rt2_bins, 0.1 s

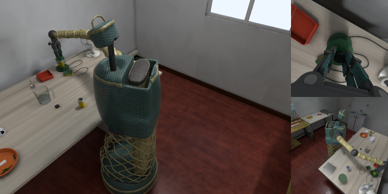R 903 -654 167, 0 0 -100, -28 -96 0, 29. Base. Camera -416 1166 1350, 16 -74 -65, -98 -20 0

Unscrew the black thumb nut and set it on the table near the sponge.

0 128 128 128 128 128 128 143 128 128 128
